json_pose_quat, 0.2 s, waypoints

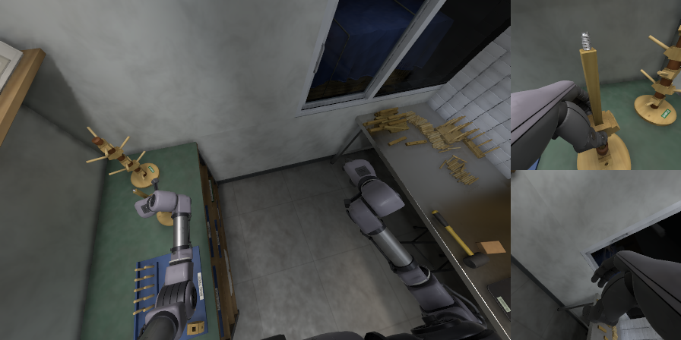R 418 -435 370, 19 -39 -90, 98 6 18, 43, tips 15 18 124, 23 76 125, 5 76 125, -11 40 66, -27 38 59. L 535 403 222, 47 12 -88, 24 -97 0, 29, tips 15 -24 124, 22 -68 125, 5 -68 125, -12 -43 56, -28 -40 51. Base. Camera 221 -13 985, 43 -9 -90, -21 -98 0
{"right": {"position": [0.418, -0.435, 0.370], "rotation": [0.207, 0.680, 0.699, -0.076], "gripper": 0.043, "thumb": [0.015, 0.018, 0.124], "index": [0.023, 0.076, 0.125], "middle": [0.005, 0.076, 0.125], "ring": [-0.011, 0.040, 0.066], "little": [-0.027, 0.038, 0.059]}, "left": {"position": [0.535, 0.403, 0.222], "rotation": [0.030, -0.961, -0.119, -0.247], "gripper": 0.029, "thumb": [0.015, -0.024, 0.124], "index": [0.022, -0.068, 0.125], "middle": [0.005, -0.068, 0.125], "ring": [-0.012, -0.043, 0.056], "little": [-0.028, -0.040, 0.051]}, "base": [0.000, 0.000, 0.000]}

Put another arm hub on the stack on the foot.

{"right": {"ring": [-0.011, 0.041, 0.065]}, "left": {"position": [0.535, 0.403, 0.174], "rotation": [0.029, -0.961, -0.121, -0.245], "gripper": 0.014, "thumb": [0.017, -0.042, 0.120], "index": [0.021, -0.057, 0.122], "middle": [0.005, -0.061, 0.122], "little": [-0.027, -0.040, 0.051]}}
